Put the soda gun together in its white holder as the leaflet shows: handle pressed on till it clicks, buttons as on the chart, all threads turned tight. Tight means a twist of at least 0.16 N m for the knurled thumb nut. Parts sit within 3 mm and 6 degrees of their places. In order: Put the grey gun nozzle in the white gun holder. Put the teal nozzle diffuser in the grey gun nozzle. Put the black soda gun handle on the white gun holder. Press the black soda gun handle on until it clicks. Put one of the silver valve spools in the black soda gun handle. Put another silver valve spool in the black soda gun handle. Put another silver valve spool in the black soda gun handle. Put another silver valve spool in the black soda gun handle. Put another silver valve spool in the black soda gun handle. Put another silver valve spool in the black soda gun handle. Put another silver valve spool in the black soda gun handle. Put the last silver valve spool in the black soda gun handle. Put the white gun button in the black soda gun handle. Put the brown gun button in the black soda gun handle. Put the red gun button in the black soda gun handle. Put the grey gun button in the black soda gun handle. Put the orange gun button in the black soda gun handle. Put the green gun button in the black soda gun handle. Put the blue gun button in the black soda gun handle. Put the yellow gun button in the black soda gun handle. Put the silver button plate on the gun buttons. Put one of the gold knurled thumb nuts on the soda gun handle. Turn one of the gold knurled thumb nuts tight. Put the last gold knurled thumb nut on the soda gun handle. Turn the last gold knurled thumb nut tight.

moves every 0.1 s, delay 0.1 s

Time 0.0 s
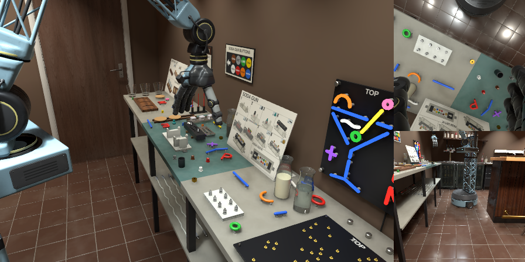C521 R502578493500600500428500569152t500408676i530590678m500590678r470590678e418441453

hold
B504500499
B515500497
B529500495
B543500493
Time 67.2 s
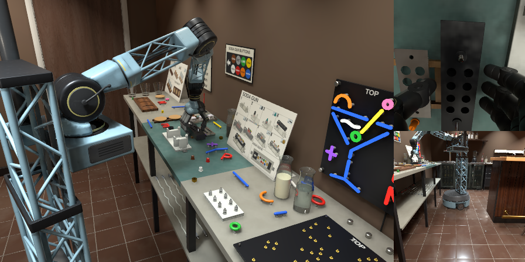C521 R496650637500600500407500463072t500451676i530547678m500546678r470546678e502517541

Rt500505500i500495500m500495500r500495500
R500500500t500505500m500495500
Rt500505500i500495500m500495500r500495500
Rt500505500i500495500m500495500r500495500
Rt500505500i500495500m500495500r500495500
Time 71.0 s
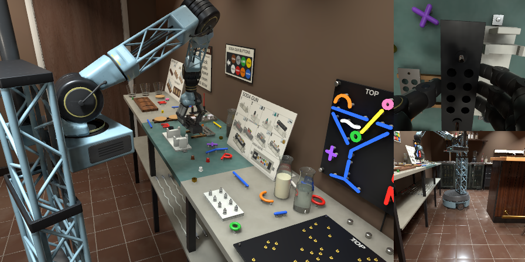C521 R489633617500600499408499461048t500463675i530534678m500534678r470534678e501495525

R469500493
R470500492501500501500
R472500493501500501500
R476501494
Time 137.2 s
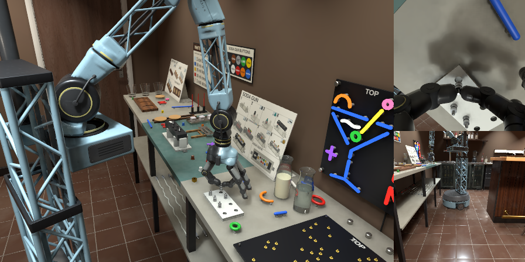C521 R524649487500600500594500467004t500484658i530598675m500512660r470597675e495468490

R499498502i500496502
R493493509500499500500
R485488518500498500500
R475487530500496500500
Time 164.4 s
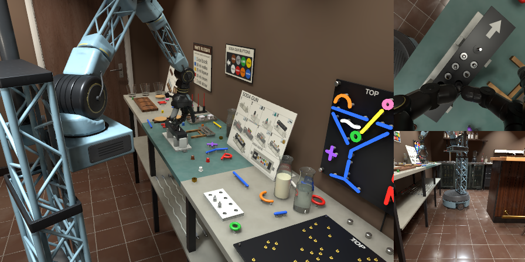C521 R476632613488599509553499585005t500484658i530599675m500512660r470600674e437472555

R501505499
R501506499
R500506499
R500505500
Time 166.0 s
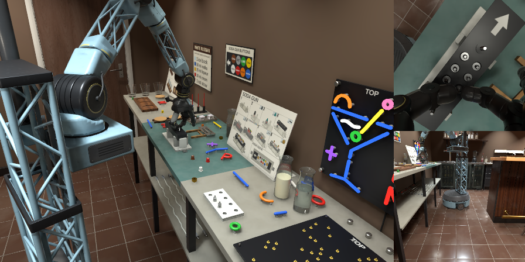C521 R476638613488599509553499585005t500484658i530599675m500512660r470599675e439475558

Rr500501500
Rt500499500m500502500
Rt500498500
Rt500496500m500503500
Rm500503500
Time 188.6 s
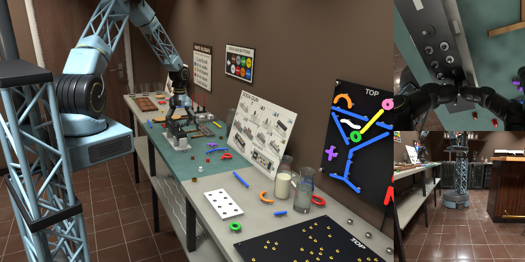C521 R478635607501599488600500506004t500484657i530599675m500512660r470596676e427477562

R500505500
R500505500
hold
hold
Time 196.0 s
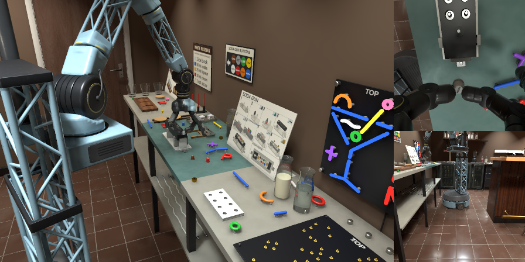C521 R481630587501600500596500529007t500482657i530595676m500513660r470595677e432463548

R474487559501494500500
R475488557501494500500e475510515
R477492552501495500500e478512516
R480501543500496500500
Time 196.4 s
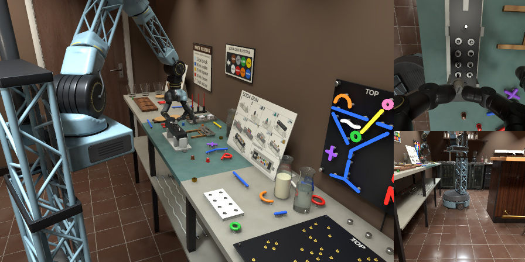C521 R471625610501600500593499537007t500482657i530595676m500513660r470595677e420467555

R486511532
R493518519501499501500
R496518509
R499511502
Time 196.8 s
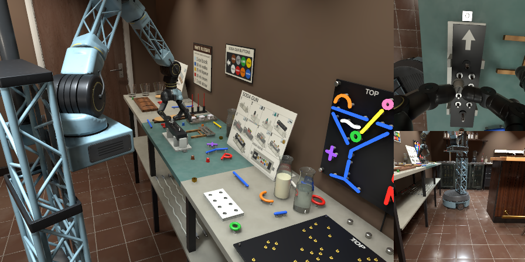C521 R466631620500600500592500539007t500482657i530595676m500513660r470595677e419474561

hold
hold
hold
hold
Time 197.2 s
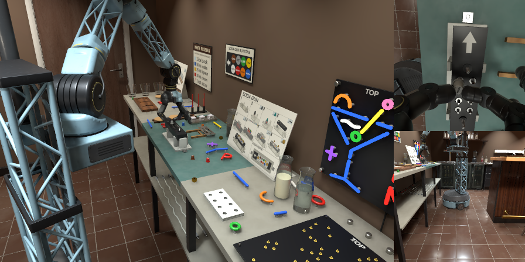C521 R466632620500600500592500539007t500482657i530595676m500513660r470595677e420474561

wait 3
R501500500
R502501500
R502502499
R501503499
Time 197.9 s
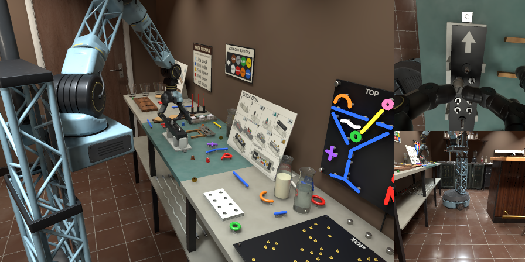C521 R467632620500600500592500539007t500482657i530595676m500513660r470595677e420475561

R501504499
R501505500
R500505500
R499506500
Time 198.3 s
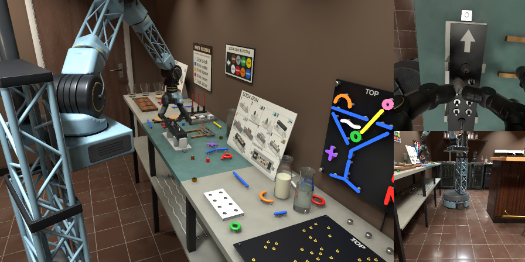C521 R467634620500600500592500539007t500483657i530595676m500513660r470595677e421476562

R500499500
hold
hold
hold
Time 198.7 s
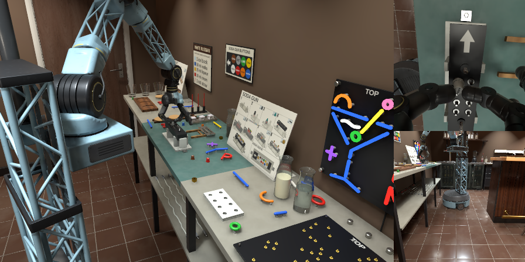C521 R467633620500600500592500539007t500483657i530595676m500513660r470594677e421475562

hold
hold
R499497500
R499496500
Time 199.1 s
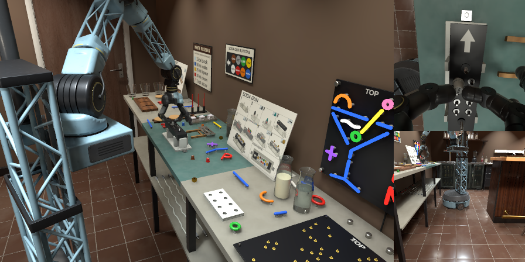C521 R467633620500600500592500539007t500483657i530595676m500513660r470594677e421475562

R500496500
hold
hold
hold
hold
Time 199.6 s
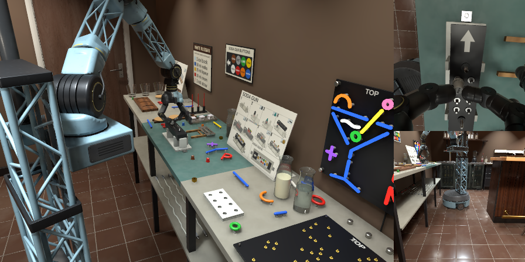C521 R467632620500600500592500539007t500483657i530595676m500513660r470594677e420475561

R499501500
R498503501
R499504501
R500505500
R500506499
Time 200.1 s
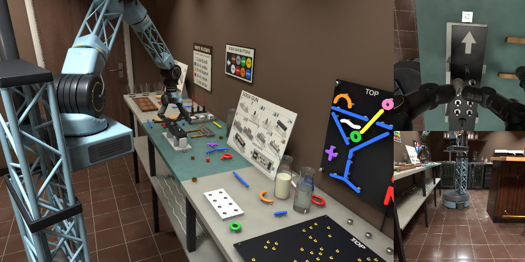C521 R467633620500600500592500539007t500483657i530595676m500513660r470594677e421476562

R500506499
hold
hold
R500500500
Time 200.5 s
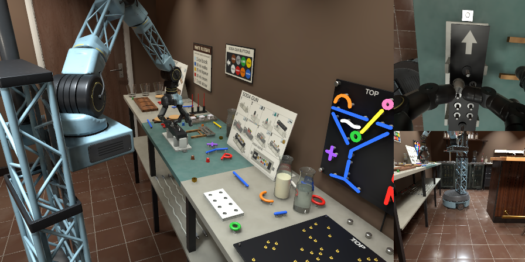C521 R467635620500600500592500539007t500483657i530595676m500513660r470594677e421476563

hold
hold
hold
Rt500502500m500497499
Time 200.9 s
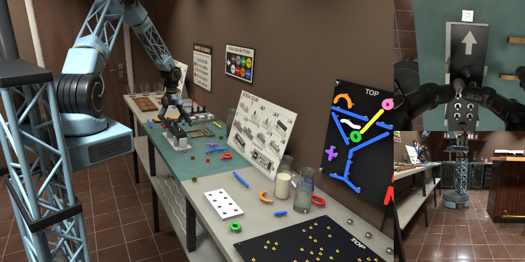C521 R467635620500600500592500539007t500483657i530595676m500513660r470594677e421477563

Rt500500499m500499500
Rt500499500m500501500
hold
Rt500498500m500502500
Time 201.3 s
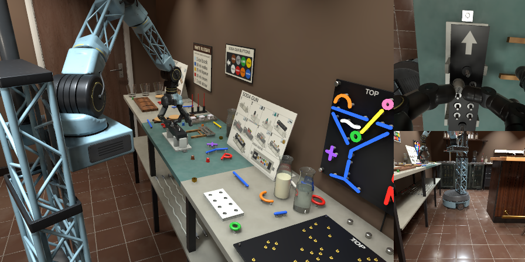C521 R467635620500600500592500539008t500482657i530595676m500514660r470594677e421476563

Rt500498500m500502500
Rt500497500i500505497m500504500r500506497
Ri500515492m500504500r500517491
Ri500517491r500520488
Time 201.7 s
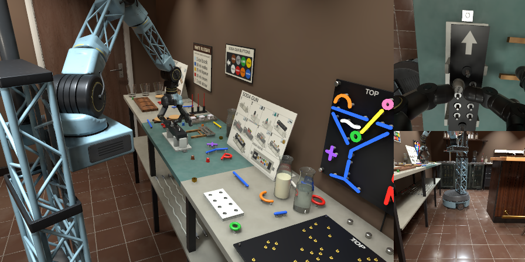C521 R467635620500600500592500539014t500480657i530597675m500517660r470597675e421477563

Ri500520487r500519487
Rt500500501i500515489r500514490
Ri500511491r500510492
Rr500506495
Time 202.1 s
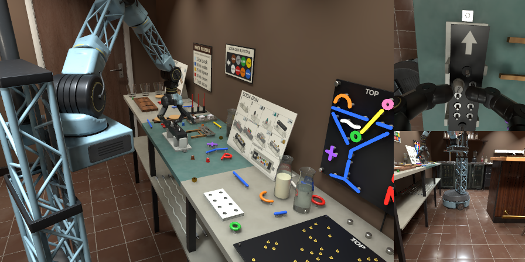C521 R467635620500600500592500539017t500479658i530620661m500519660r470620661e421477563

Ri500504497
hold
R502496496500499500500t500498500m500502500r500501499
R506489488500497500500
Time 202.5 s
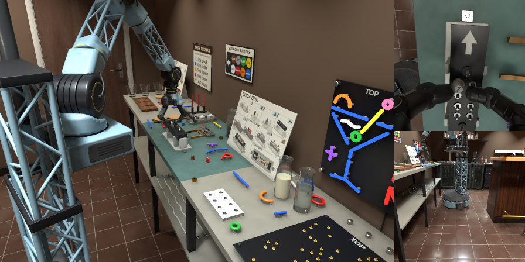C521 R467635620500600500592500539017t500479658i530625656m500519660r470624658e421476563

R512487476500494500500m500501500
R517490464500490500500
R523495456500486500500
R527498448500482500500
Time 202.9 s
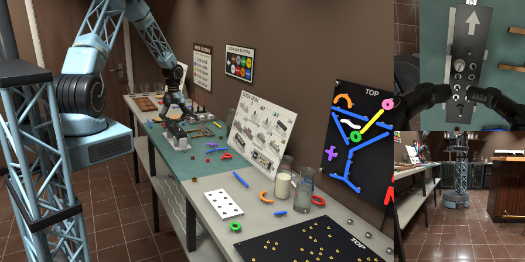C521 R472631609500600501587499549020t500477658i530625657m500520660r470624657e428469555

R529500443499478500500
R529499441499476500500
R529500443499477500500
R528502445500479500500
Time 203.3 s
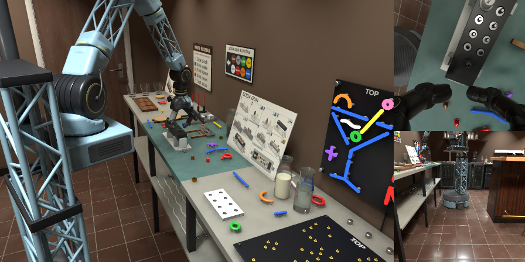C521 R484631586500600500567500574020t500477658i530625657m500521660r470624657e443462542

R525508451500482500500
R520517459499485500500
R514528472499489500500
R508537483500493500500
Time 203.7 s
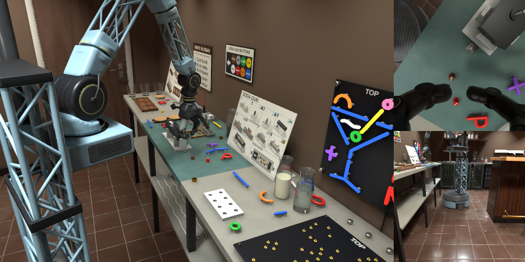C521 R493636567500600500546500589020t500477658i530625657m500520660r470624657e458463535

R504537491500497500500
R501531496
R500520500
hold
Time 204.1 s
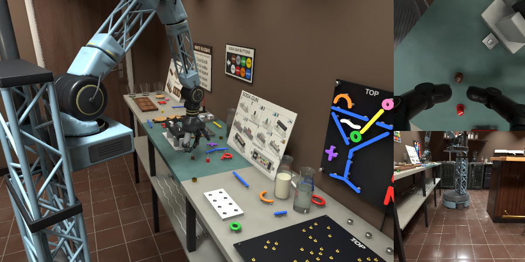C521 R495650564500600500543500591020t500477658i530625657m500520660r470624657e467472540

R500501500
hold
hold
hold
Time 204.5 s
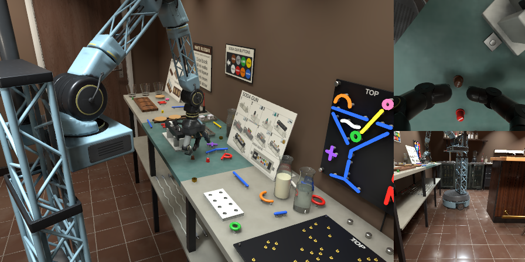C521 R495651564500600500543500590020t500477658i530625657m500520660r470624657e467472540

R501507499
R502513499
R502516499
R501513500
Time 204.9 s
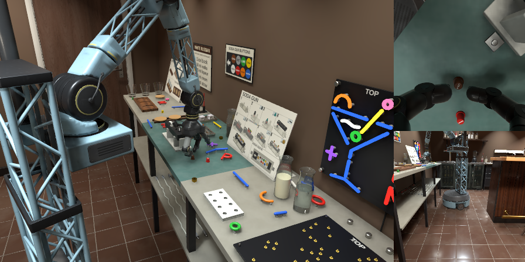C521 R495654564500600500543500590020t500477658i530625657m500520660r470624657e469475541

R500508499
hold
hold
hold
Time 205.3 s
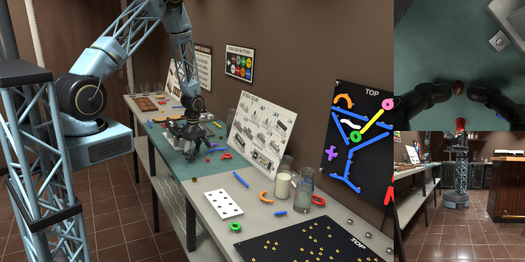C521 R495657564500600500543500590020t500477658i530625657m500520660r470624657e471477542

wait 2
Rt500504500m500496500
Rt500506500m500495500
Rm500495500
Rt500504500m500495500
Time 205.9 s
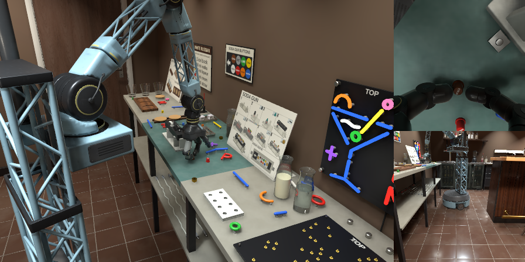C521 R495657564500600500543500590013t500481658i530625657m500517660r470624657e470477542

Rt500503500m500495500
Rt500499499m500499499
Rt500501498i500498502m500497497r500497503
R500500500i500494505m500496497r500493506
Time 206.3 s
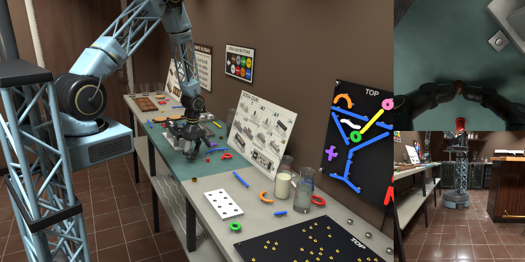C521 R495657564500600500543500590009t500482658i530625657m500514660r470624657e470477542

Rt500503498i500492507m500496498r500493506
Ri500492506r500492506
Ri500492506m500496499r500492506
Rt500503499i500492506r500492506
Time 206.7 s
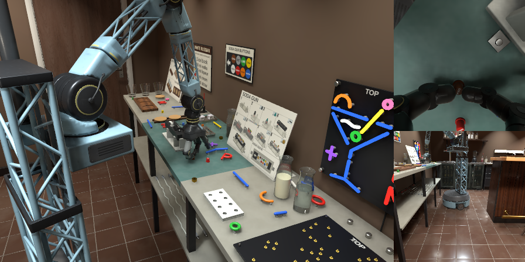C521 R495657564500600500543500590008t500482657i530615665m500513659r470615665e470477542

Ri500492505r500492505
R501493502i500492505m500495498r500492505
R503480505t500504498i500494504r500492505
R508471514500499500500i500493504r500492505e480482497
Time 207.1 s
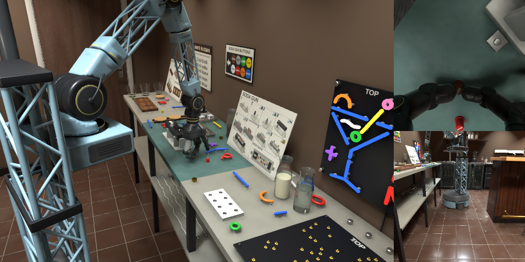C521 R496654565500600500543500590007t500482658i530606671m500513659r470605671e469474541

R514470525500497500500e480487501
R519475540500496500500e484496508
R522481552499495500500i500497501r500498501e488505514
R514483560499495500500e487510519
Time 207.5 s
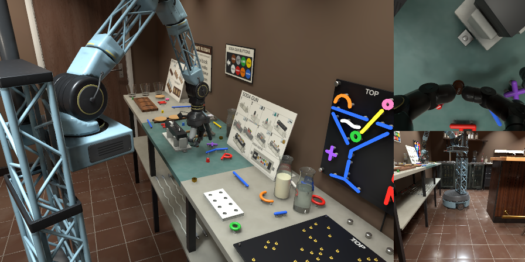C521 R503643580500600500538500593007t500483658i530600674m500513660r470600675e462472543

R502483564500494500500i500497501e483509520
R487481563501494499500i500496502r500499500
R476480561501493499500
R465480555500493500500
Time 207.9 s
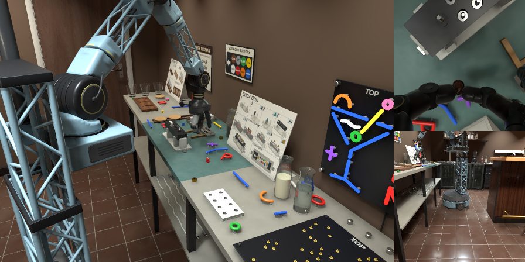C521 R499635606500600500530500595007t500483658i530596676m500513660r470598675e453475551

R455482545500494500500r500497501
R450486533500495500500
R450490523501496500500
R459498515501497500500
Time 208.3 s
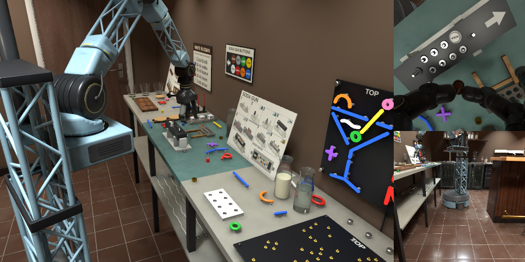C521 R480629621500600500522500597007t500483658i530595676m500513660r470595676e441473555

R471507509
R483510504500499500500
hold
R499501500
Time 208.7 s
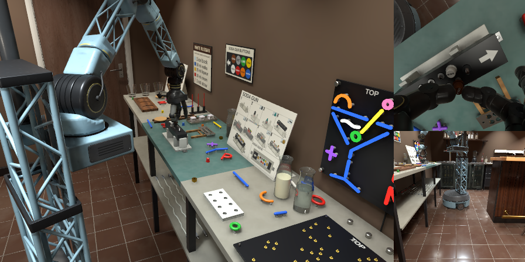C521 R471632623501600500520500598007t500483658i530595676m500513660r470595676e436474557

hold
hold
hold
hold
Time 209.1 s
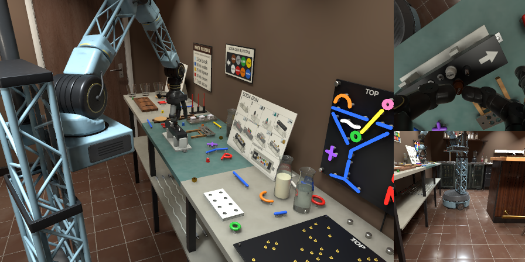C521 R471632623501600500520500598007t500483658i530595676m500513660r470595676e436474557

R501502499
R502504499
R502506499
R501506499
R500506499
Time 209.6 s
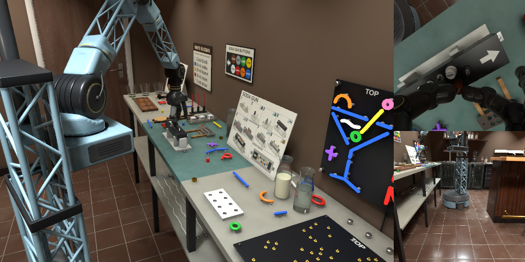C521 R472634623500600500520500598007t500483658i530595676m500513660r470595676e437475558

R500506500
R500505500
hold
R500500500
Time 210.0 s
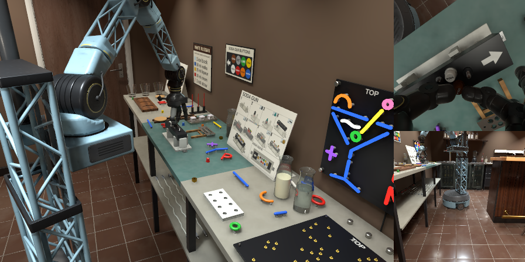C521 R472636623500600500520500598007t500483658i530595676m500513659r470595676e438476559

hold
hold
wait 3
R500500499t500503499m500496499
Rt500501500m500499500
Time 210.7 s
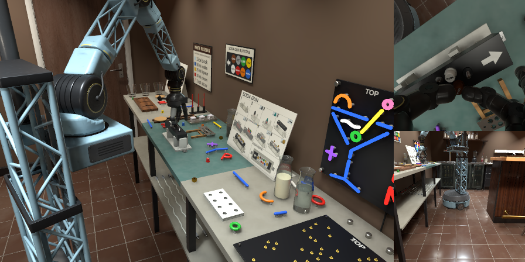C521 R472636623501600500520500598007t500483657i530595676m500513660r470595676e438476559

Rt500499500m500501500
hold
Rt500498500m500501500
Rt500498500m500502500
Rt500496500m500504500
Rt500497500
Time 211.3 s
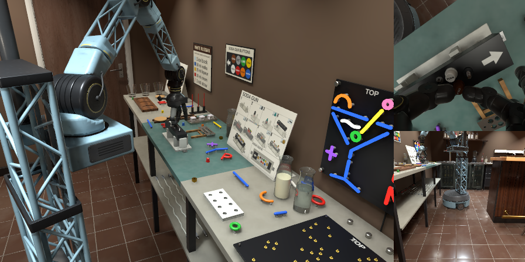C521 R472636623501600500520500598011t500481658i530595676m500515660r470595676e438476559

Rt500498500i500511494m500503500r500511494
Ri500517491r500519489
Ri500517490r500520488
Ri500516489r500518488
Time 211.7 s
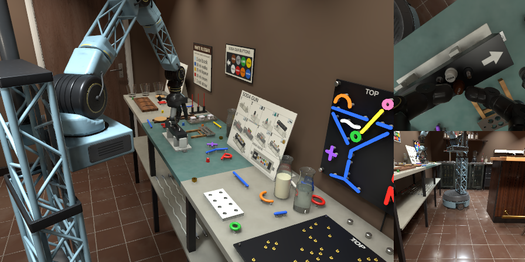C521 R472636623501600500520500598016t500479658i530610669m500518660r470611667e438476559

Ri500512491r500511491
Ri500511491r500507494
Rr500504496
R502498499t500499500m500502500
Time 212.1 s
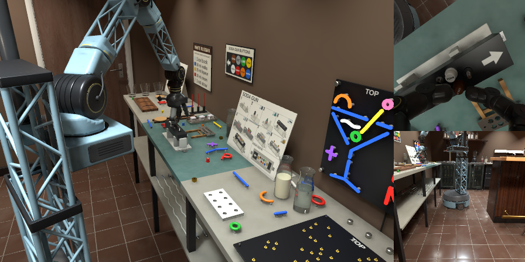C521 R472636623501600500520500598017t500478658i530622659m500519660r470622659e438476559

R509491495
R518486489i500501499
R531488480
R540494473
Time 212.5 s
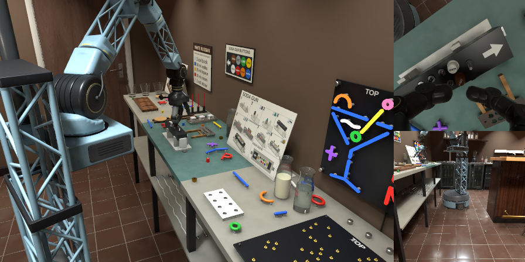C521 R477632620501600500520500598019t500478658i530624657m500520660r470624657e441473555

R546498463
R546499454
R543499447500497500500
R539499445500491500500
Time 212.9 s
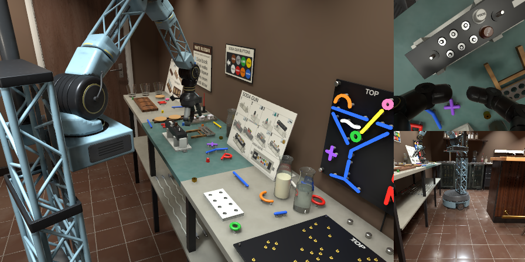C521 R495631604500600500520499598019t500478658i530625657m500520660r470624657e454470546

R533500448499481500500
R527500452499473500500
R521500456500469500500
R516500457500468500500
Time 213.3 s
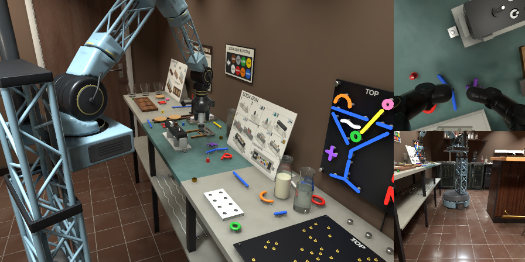C521 R508631583500600500490500600019t500478658i530625657m500520660r470624657e467466532

R512500457500468500500e519492470
R509502458499469500500e517493472
R505511461499471500500e519500477
R504521467500475500500
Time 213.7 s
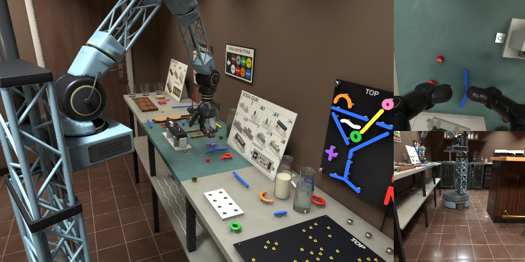C521 R513632566500600500447500585019t500478658i530625657m500520660r470624657e475463520

R502533477500482500500
R501538488500489500500
R500536495499495500500
R500527498
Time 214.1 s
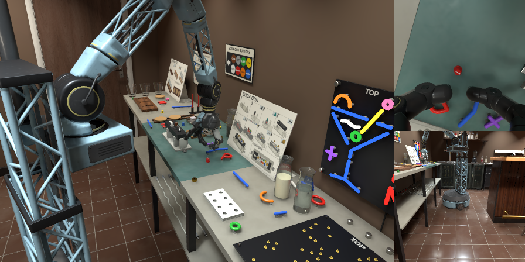C521 R513645558499600500428500570019t500478658i530625657m500520660r470624657e484472521

R500514499
hold
hold
hold
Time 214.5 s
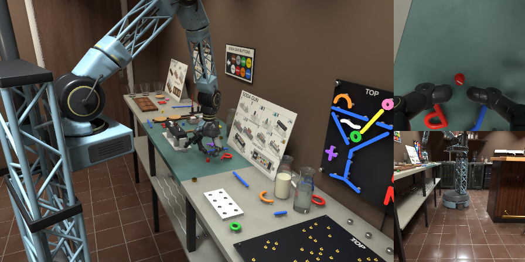C521 R514651557500600499428500570019t500478658i530625657m500520660r470624657e486474523

hold
hold
R499500501
hold
hold
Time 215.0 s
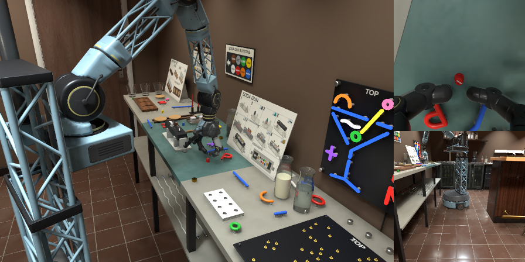C521 R513651557500600499428500570019t500478658i530625657m500520660r470624657e485474524

hold
R500507500
R499514501
R499517501
